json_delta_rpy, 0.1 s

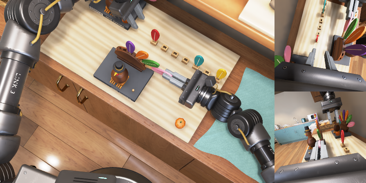R 546 -13 126, 19 98 -6, 98 -19 0, 5. L 673 137 157, -9 -41 -91, -98 20 0, 30. Camera 137 -52 1278, 27 9 -96, 35 -93 1

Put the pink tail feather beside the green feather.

{"right": {"position": {"x": 0.2, "y": 1.7, "z": -0.7}, "grip": 0.00}}
